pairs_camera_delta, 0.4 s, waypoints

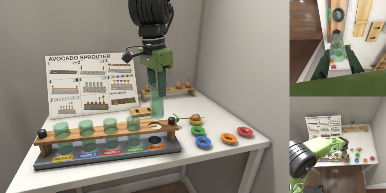R 41 -12 528, 11 89 45, -49 -34 80, 42. Base. Camera 402, -1 -92 -40

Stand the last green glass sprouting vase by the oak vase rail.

position x=-4 y=+55 z=+20 rotation rx=-0.2 ry=-0.3 rz=+0.7 grip=-11 | base forward=+0 left=+0 turn_left=+0.0
